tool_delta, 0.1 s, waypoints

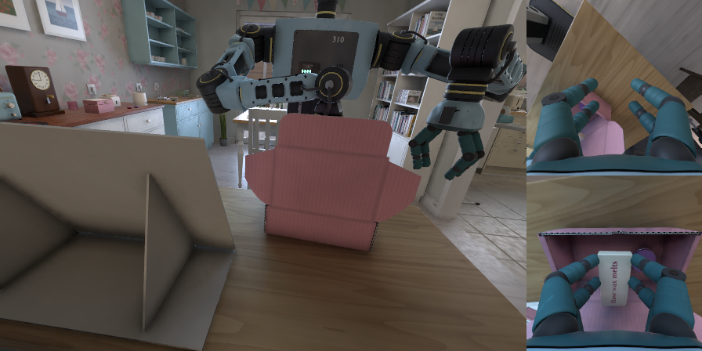R 142 225 509, 0 100 0, 98 0 -22, 38, tips 19 -26 130, 19 28 131, -19 27 131, -19 -27 131. L 376 153 465, 0 100 0, 53 0 -85, 43, tips 19 30 131, 19 -30 131, -19 -30 131, -19 30 131. Base. Camera 323, 2 38 92, 100 -5 0

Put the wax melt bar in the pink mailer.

R499501569500500500486t500526490i500457478m500459478r500541479 L500500500501500499501t500500500i500500500m500499500r500501500 B501500500
